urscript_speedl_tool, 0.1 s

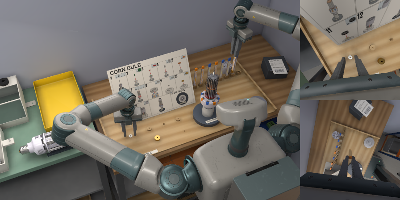R 389 1179 1318, 1 100 1, 52 0 -85, 13. L -132 1431 1025, 0 100 0, 99 0 11, 37. Base. Camera 1468, -2 76 65, 100 2 0

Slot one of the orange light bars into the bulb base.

speedl(in_tool([-0.174, 0.079, -0.030, -0.02, -0.03, 1.80]), a=5) # right
rq_move(238) # right
speedl(in_tool([0.000, 0.000, 0.000, 0.00, 0.00, 0.00]), a=5) # left
rq_move(181) # left
set_base([0.000, 0.000, 0.00])
